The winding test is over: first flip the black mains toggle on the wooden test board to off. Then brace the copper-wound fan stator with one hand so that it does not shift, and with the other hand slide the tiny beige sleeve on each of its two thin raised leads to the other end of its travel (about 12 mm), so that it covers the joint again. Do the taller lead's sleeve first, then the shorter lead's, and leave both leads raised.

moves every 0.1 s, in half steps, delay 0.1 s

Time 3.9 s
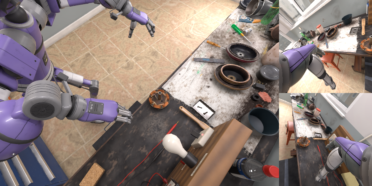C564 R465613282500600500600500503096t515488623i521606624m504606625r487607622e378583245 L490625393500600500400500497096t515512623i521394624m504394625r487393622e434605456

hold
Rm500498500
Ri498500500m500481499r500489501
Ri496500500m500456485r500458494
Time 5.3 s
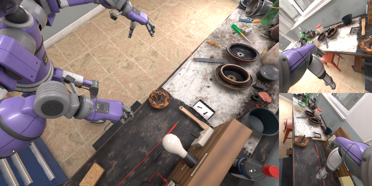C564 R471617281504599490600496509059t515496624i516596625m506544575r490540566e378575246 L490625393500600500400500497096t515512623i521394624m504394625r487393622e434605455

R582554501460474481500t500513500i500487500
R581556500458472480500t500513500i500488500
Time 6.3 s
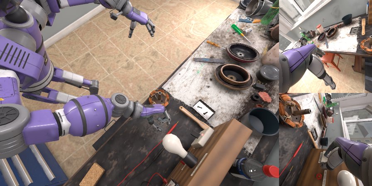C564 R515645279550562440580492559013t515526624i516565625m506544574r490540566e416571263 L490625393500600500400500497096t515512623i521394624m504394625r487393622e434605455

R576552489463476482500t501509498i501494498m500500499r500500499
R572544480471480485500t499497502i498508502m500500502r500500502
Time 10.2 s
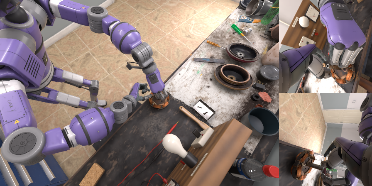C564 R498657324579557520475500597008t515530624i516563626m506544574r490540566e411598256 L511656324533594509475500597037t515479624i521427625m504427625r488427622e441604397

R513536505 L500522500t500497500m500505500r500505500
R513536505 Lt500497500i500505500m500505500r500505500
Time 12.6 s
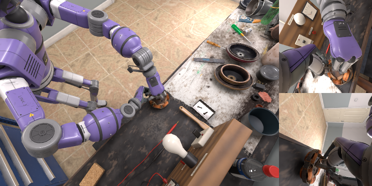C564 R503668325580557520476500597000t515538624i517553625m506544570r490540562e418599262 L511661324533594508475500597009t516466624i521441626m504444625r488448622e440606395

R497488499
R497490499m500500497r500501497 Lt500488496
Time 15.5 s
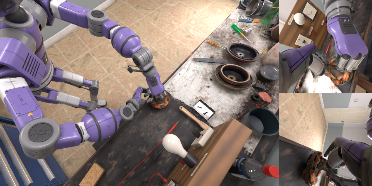C564 R500670325580557520476500597007t515531624i516562625m506544574r490540566e418598261 L511661324533594508475500597009t515466624i521441625m504444625r488448622e440606395

Rt500504500i501495500
Rt500504500
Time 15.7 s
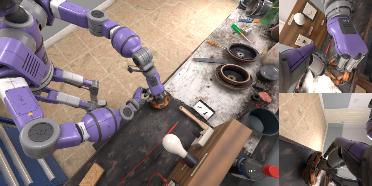C564 R500670325580557520475500597002t515535624i516559625m506544574r490540566e418597261 L511661324533594508475500597009t515466624i521441625m504444625r488448622e440606395

Rt500504500i501495500
Rt500499500i500495500
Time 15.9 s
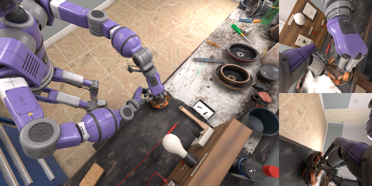C564 R500670325580557520475500597000t515536624i516557626m506544574r490540566e418597261 L511661324533594508475500597009t515467624i521441625m504444625r488448622e440606395

Rt500501500i500498500
Rt500506498i500495498m500500499
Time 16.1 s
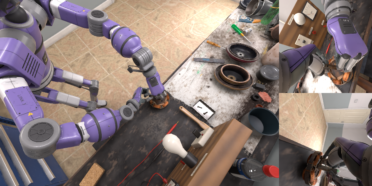C564 R500670325579557520475500597000t515537625i516555626m506544574r490540566e418597261 L511661324533594508475500597009t515467624i521441625m504444625r488448622e440606395

Rt501511496i502492496m500500497r500500497
R499496498t501513496i502490496
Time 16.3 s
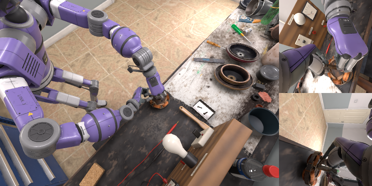C564 R500670325579557520475500597000t515537625i516555626m506544574r490540566e418597261 L511661324533594508475500597009t515467624i521441625m504444625r488448622e440606395

R500490500i502490496m500500497r500500497e505484502
R500488500i501489496m500500497r500500497
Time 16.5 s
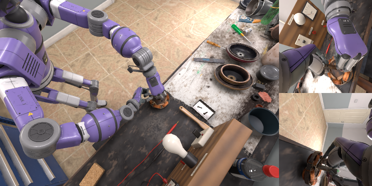C564 R500669325580557520475500597000t515538624i517554625m507544572r490540564e418597261 L511661324533594508475500597009t515467624i521441625m504444625r488448622e440606395

R498486501m500500497
R497490499i502489496m500500497r500500497
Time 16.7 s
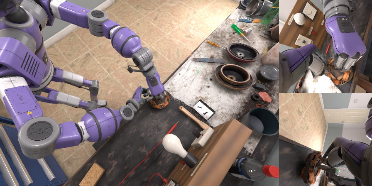C564 R500668325580557520475500597000t516539624i516554625m507544570r490540562e419595262 L511661324533594508475500597009t515467624i521441625m504444625r488448622e440607395

R500492500
R500494500m500500497r500501497
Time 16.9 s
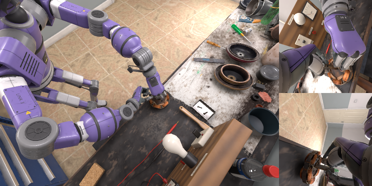C564 R500667325580557520475500597000t515538624i516554625m507544569r490540560e418594261 L511661324533594508475500597009t515467624i521441625m504444625r488448622e440606395

hold
Rm500500497r500501498
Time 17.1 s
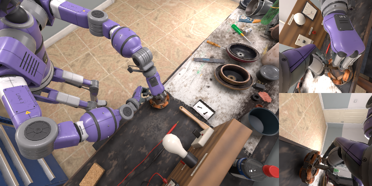C564 R500666325580557520475500597000t515538624i517554625m507544567r490540559e418594261 L511661324533594508475500597009t515467624i521441625m504444625r488448622e440607395

hold
Rt500508497i501492497r500501499
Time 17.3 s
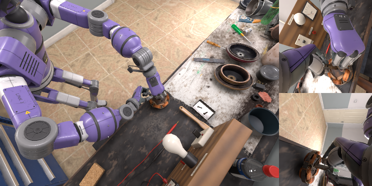C564 R500666325579557520475500597000t516539624i517554625m507544565r490541557e418594261 L511661324533594508475500597009t515467624i521441625m504444625r488448622e440607395

Rt500503499i500497499m500500501r500500501
Rt500499500i500501500
Rt500499500i500501500r500499501
Rt500498500i500502500
Rt500498500i500502500
Rt500495500i499506500m500500501r500500501
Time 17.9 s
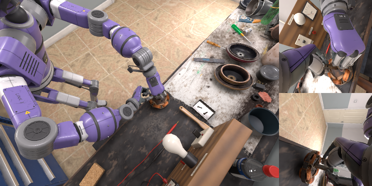C564 R500666325579557520475500597000t515536625i516556625m507544566r490541558e418594261 L511661324533594508475500597009t515467624i521441625m504444625r488448622e440607395

Rt500495500i499506500m500499503r500500504
Ri499505500m500498504r500499506
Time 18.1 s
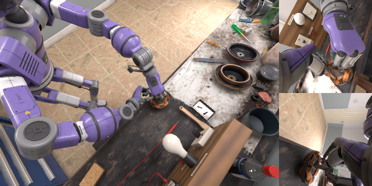C564 R500666325579557520475500597003t515533625i516559625m507544566r490541558e418594261 L511661324533594508475500597009t515467624i521441625m504444625r488448622e440607395

Rm500498504r500499506
Rm500499503r500500504
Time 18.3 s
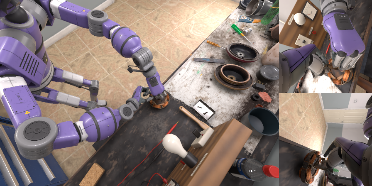C564 R500666325579557520475500597007t515531625i516562625m507542569r490540563e418594261 L511661324533594508475500597009t515467624i521441625m504444625r488448622e440607395

Rm500500502
Rm500500502
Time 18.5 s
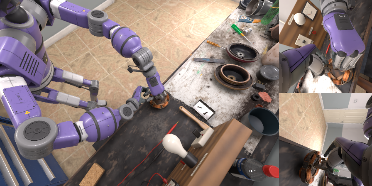C564 R500666325580557520475500597007t515531624i515563625m507542571r490540565e418594261 L511661324533594508475500597009t515467624i521441625m504444625r488448622e440607395

Rm500501502r500500501
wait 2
R493486499t500495500i500505500m499501501 Lt499494499i500504499m500503499
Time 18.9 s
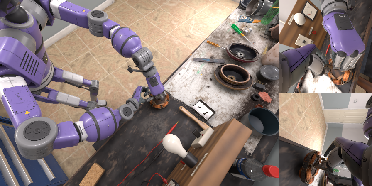C564 R500666325580557520475500597007t515531624i515563625m507543573r490540566e418594261 L511661324533594508475500597009t515467624i521441625m504444625r488448622e440607395

R483472497t500493500i500507500 Lt500499500i500501500m500501500
R476464496 Lt500501500i500499500m500499500r500499500
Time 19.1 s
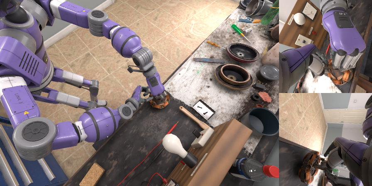C564 R499664324580557520475500597011t515529625i515565625m506543574r490540566e418593261 L511661324533594508475500597010t515467624i521441625m504443626r488448622e440607395

R473466495 Lt500501500i500498500m500498500r500498500
R464464495 Lt500502499i500498499m500498499r500497500
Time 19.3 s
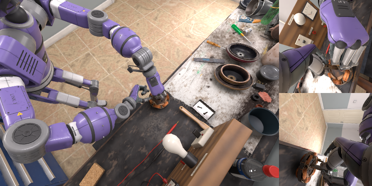C564 R497661324580557520475500597017t515525625i516569626m506543574r490540566e415590259 L511661324533594508475500597012t515468624i521440626m504442626r488447622e440606395

R455460494 L500496500t500503500i500497500m500497500r500496500
R449460495 L498478501t500508500i500491500m500491499r500489500
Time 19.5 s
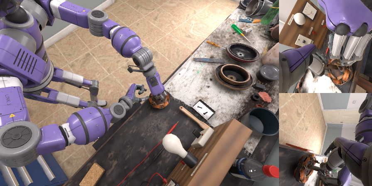C564 R492657323580557520475500597018t515524624i516570626m506543574r490540566e412587257 L511661324533594508475500597014t515469624i521438625m504441625r488445622e440606395

R449462495 L496458502t500513500i500486500m501484499r500485500
R456466496 L490446507t500517501i500483500m500481500r500482500
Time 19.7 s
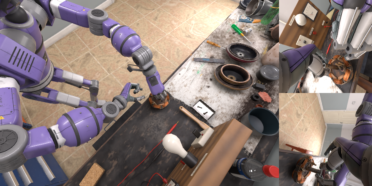C564 R487653322580557520475500597018t515524624i516570626m506543574r490540566e407584254 L511658324533594509475500597024t515473624i521433625m504436625r488439622e440606396

R468474497 L480446514t500514500i500486500m500484500r500481500e518470549
R481486498 L464444528r500486500
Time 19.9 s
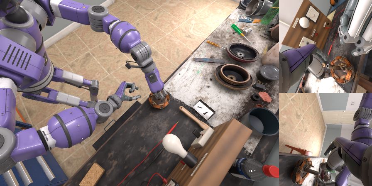C564 R483649322580557520475500597018t515524624i516570626m506543574r490540566e402582252 L510652325533594508475500597046t515484625i521422625m504423625r488428622e441603399

L449446537
L447452538m500499500
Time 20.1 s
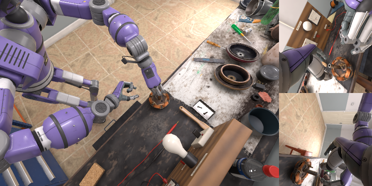C564 R481648322580557520475500597018t515524624i516570626m506543574r490540566e400580251 L505646328534594508475500597056t515489624i521417625m504417625r488418622e443600407

L456460529
L474478516
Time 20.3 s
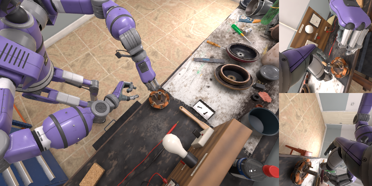C564 R481648322580557520475500597018t515524624i516570626m506543574r490540566e400580251 L500641332534594508475500597058t515489624i521417625m504417625r488417622e445597415

hold
L498500501
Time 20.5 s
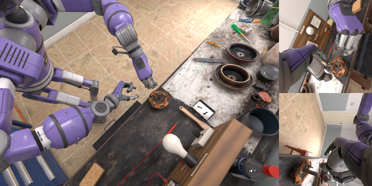C564 R481648322580557520475500597018t515524624i516570626m506543574r490540566e400580251 L498639333534594508475500597058t515490624i521417625m504417625r488417622e445596419

hold
hold
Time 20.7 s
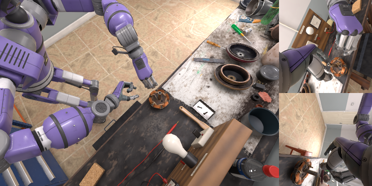C564 R481648322579557520475500597018t515524624i516570626m506543574r490540566e400580251 L498639333533594509475500597058t515490624i521417625m504417625r488417622e445596419

hold
hold
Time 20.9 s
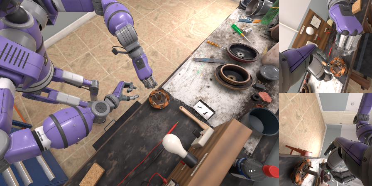C564 R481648322580557520475500597018t515524624i516570626m506543574r490540566e400580251 L498639333533594508475500597058t515490624i521417625m504417625r488417622e445596419

hold
hold
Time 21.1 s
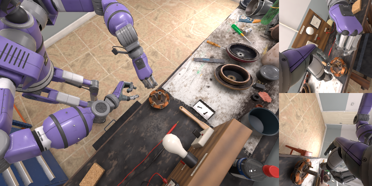C564 R481648322579557520475500597018t515524624i516570626m506543574r490540566e400580251 L498639333533594509475500597058t515490624i521417625m504417625r488417622e445596419

hold
hold
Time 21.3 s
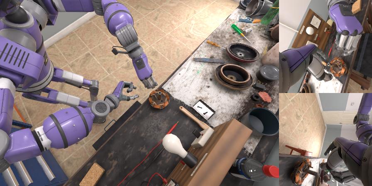C564 R481648322580557520475500597018t515524624i516570626m506543574r490540566e400580251 L498639333533594509475500597058t515490624i521417625m504417625r488417622e445596419

hold
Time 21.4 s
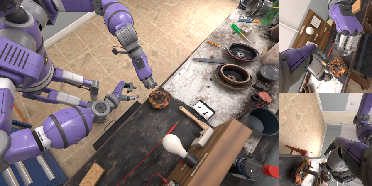C564 R481648322579557520475500597018t515524624i516570626m506543574r490540566e400580251 L498639333533594509475500597058t515490624i521417625m504417625r488417622e445596419

hold
hold
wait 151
done
